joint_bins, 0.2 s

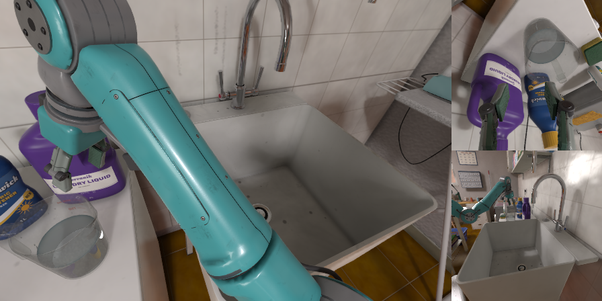R joints 1 40 92 13 -110 -9, 1021 35 956, 34 20 -92, -27 96 10, 50. Camera 705 86 1222, 41 -62 -67, -80 -60 6

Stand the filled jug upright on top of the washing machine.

done
